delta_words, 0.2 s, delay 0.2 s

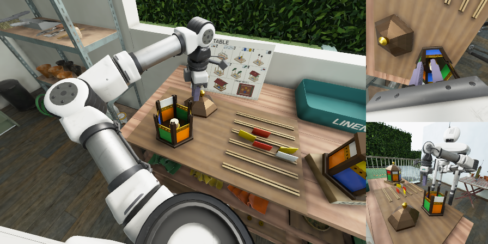R 48 366 460, 0 100 1, 17 1 -99, 20. Base. Camera 577, 0 75 66, 100 0 0

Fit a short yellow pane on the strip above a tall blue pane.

R right 93 down 6 near 26 cw 14 B500500500
